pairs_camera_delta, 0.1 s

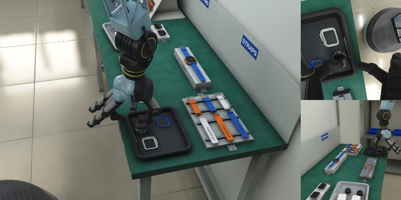R -60 64 975, -9 77 64, -100 -7 -5, 36, tips 0 -31 157, 30 118 163, 0 29 160, -30 122 159. Camera 712, 2 -76 -64

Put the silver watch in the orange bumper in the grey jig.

position x=-1 y=+5 z=+5 rotation rx=+0.4 ry=-2.6 rz=+3.1 grip=+1 thumb thumb_x=+0 thumb_y=+0 thumb_z=+0 index index_x=+0 index_y=+3 index_z=-3 middle middle_x=+0 middle_y=+0 middle_z=+0 ring ring_x=+0 ring_y=+3 ring_z=-3
